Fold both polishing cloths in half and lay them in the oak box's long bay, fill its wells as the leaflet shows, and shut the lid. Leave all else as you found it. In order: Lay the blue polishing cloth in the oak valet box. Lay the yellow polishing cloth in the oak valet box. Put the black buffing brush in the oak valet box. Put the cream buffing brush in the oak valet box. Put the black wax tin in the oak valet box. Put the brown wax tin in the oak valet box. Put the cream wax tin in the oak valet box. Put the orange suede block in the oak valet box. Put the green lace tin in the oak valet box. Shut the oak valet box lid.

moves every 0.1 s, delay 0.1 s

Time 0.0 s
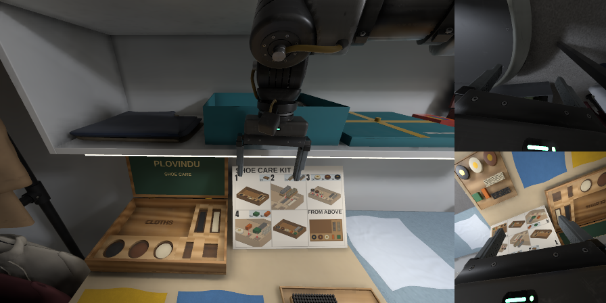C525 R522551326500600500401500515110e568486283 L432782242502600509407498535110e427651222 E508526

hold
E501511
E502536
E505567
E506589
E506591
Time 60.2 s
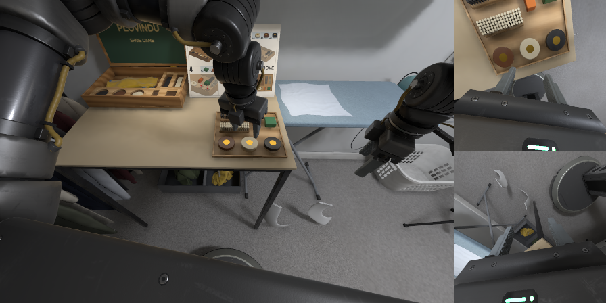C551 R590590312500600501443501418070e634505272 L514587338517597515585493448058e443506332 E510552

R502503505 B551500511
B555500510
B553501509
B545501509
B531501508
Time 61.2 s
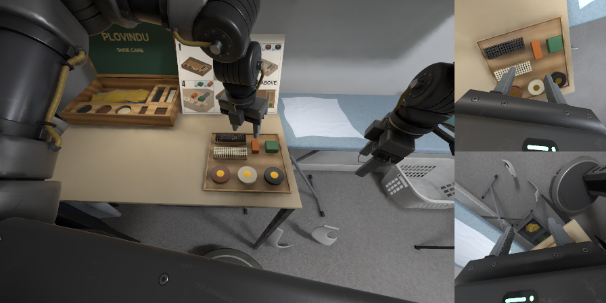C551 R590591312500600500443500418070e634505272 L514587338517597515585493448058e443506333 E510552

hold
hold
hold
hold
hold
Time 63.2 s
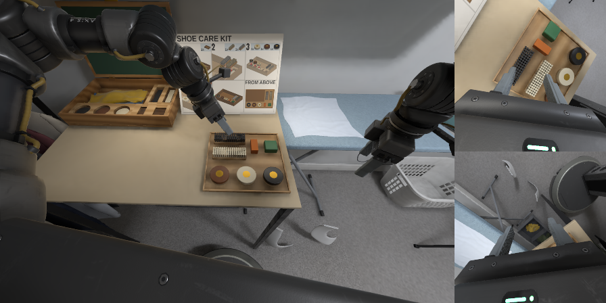C551 R590591312500600500443500418070e634505271 L499592350548588504528489405058e407523335 E510552

L486505510507516492500e475514493
L486504510507516492500e475512492
L488503509507514492500
L490503507506512493500
L494502504
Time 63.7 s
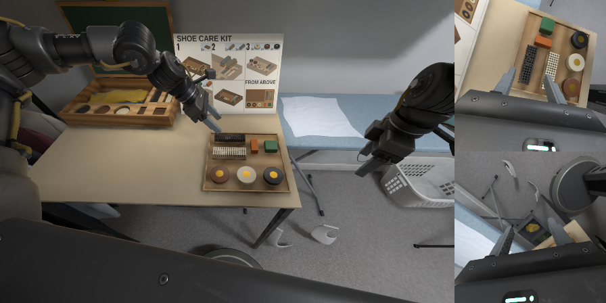C551 R590591312500600500443500418070e634505271 L493594354560580499501498400058e395529331 E510552

hold
hold
L501500500500500500500
L500500500
hold
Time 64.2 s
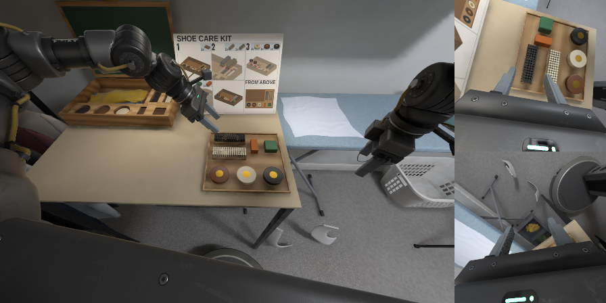C551 R590591312500600500443500418070e634505271 L492595355561579498497500400058e392531331 E510552

L506506500
L517517499
L525528499
L526534500
L519534501
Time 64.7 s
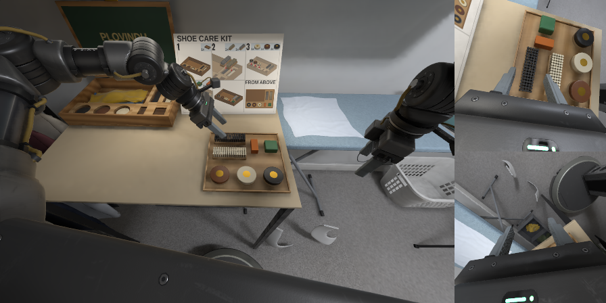C551 R590591312500600500443500418070e634505271 L499602355561579498497500400058e397535334 E510552

L510531500
L503522500
hold
hold
hold
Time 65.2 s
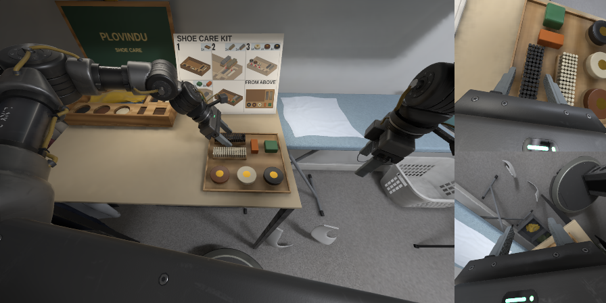C551 R590591312500600500443500418070e634505271 L503613355561579498497500400058e403543337 E510552

L500500499500500500468
hold
L499500500
hold
hold
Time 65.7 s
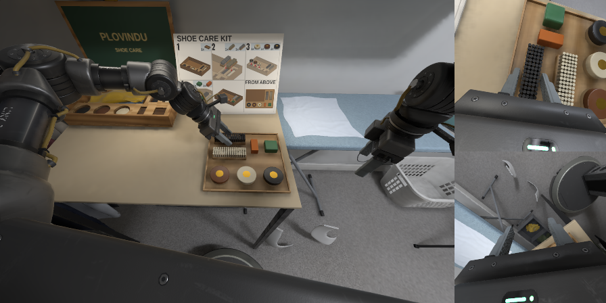C551 R590591312500600500443500418070e634505271 L503613355561579498497500400036e403543337 E510552

hold
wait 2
L497483501500498500500
L492466503500496500500
L482456505500492501500e483470489
L472460506500487502500
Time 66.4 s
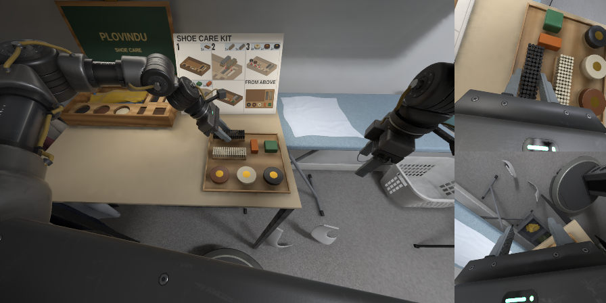C552 R590591311500600500443500418070e634505271 L501607355562579499499500400035e401539335 E510552

L464473507500483502500
L459486507499481502500
L456495508499481502500
L456496508500480502500
L457497508500480501500
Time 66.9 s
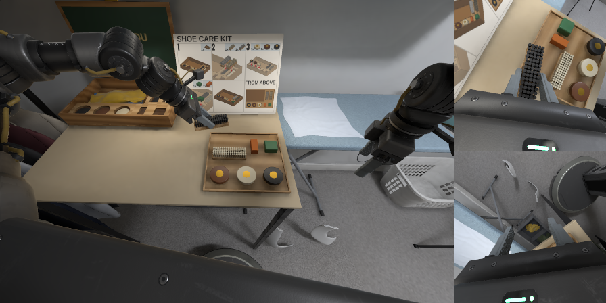C551 R590591312500600500443500418070e634505271 L484596359557581515527499404035e387532327 E510552

L457497508500480501500e474497479
L457498510500480501500
L458498513500480500500
L459498515500480500500
L460499516500480500500
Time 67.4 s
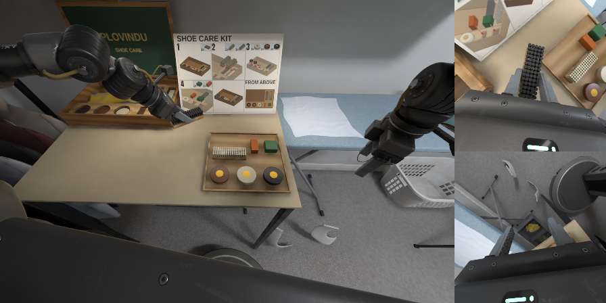C551 R590591312500600500443500418070e634505271 L463594364548581534558500418035e373532317 E510552

L460499518500480501500
L461500520499480500500
L462500523500480500500e492498491
L463501524500480501500
L463502525500480501500
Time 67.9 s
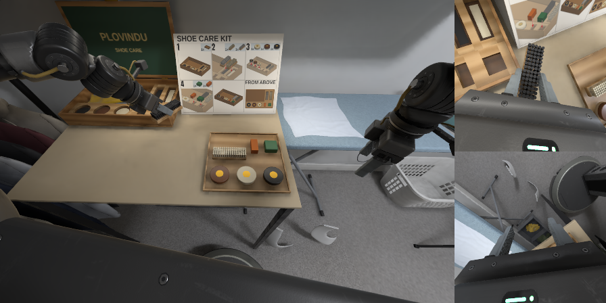C551 R590591312500600500443500418070e634505271 L443594374534581547582499443035e367533311 E510552

L464502526500480501500
L464502527501480501500
L464502529502480501500
L465503532503480500500
L468503537503481499500
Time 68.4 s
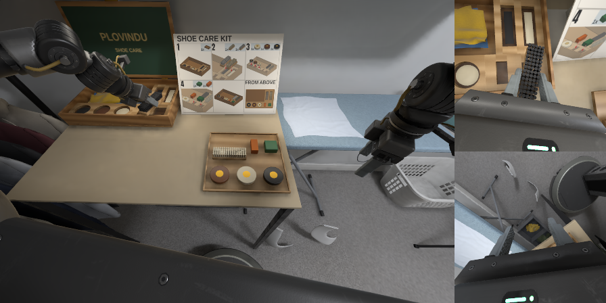C551 R590591312500600500443500418070e634505271 L425595387515581556596500473035e367533311 E510552

L477505545503485499500e516501517
L488507553503489500500e525499524
L499509557
L506510554
L507513543
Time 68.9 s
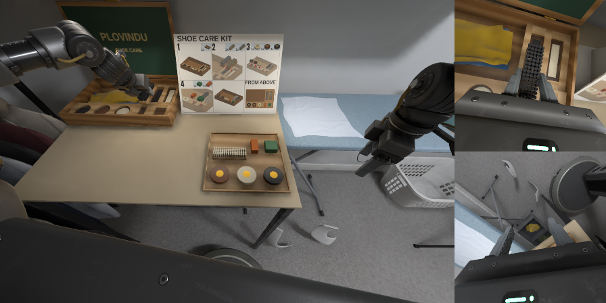C551 R590591312500600500443500418070e634505271 L416598410502579561600500496035e376534320 E510552

L505516530501500500500
L503512515
hold
hold
hold
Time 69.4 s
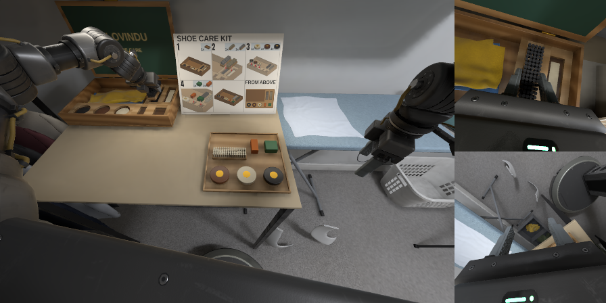C552 R590591311500600500443500418070e634505271 L417604423502579562600500497035e386538328 E510552

L501500500
hold
hold
L500500501
hold
